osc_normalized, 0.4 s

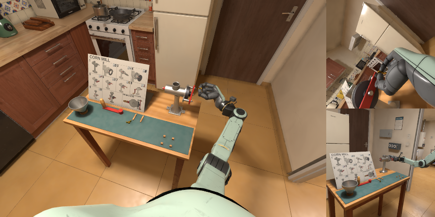R 763 210 164, -23 97 0, 97 23 0, 1, tips 23 41 128, 25 68 130, 8 54 76, -13 51 67. Base. Head 31 49. Camera 97 41 739, 56 34 -75, 52 -85 0

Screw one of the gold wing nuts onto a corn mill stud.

[-0.018, 0.060, -0.004, 0.030, 0.006, -0.046, 1.00, 0.000, 0.000, 0.000, 0.000, 0.000, 0.000, 0.000, 0.000, 0.000, 0.000, 0.000, 0.000, 0.000, 0.000, 0.000, 0.000, 0.000]
